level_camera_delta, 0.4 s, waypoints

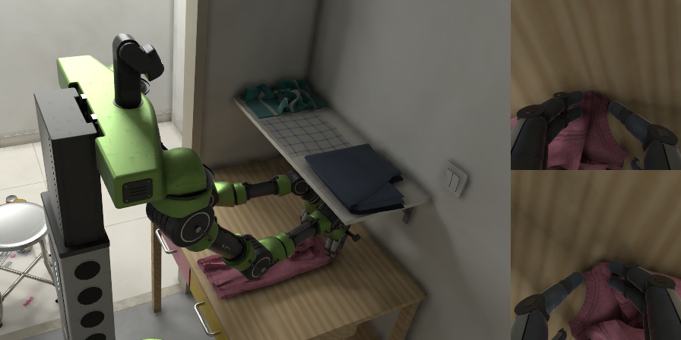R 428 1323 1415, 13 99 7, -62 13 -78, 32, tips 0 -25 146, 12 24 147, -12 24 147. L 361 1323 1533, 13 99 7, 99 -14 5, 32, tips 0 25 146, 12 -24 147, -12 -24 147. Base. Camera 2104, 6 58 81, 99 -10 0

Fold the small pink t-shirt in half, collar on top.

R501512501493500514500t500500500i500500500m500500500 L501513500493500514499t500499500i500500500m500501500 B500500500
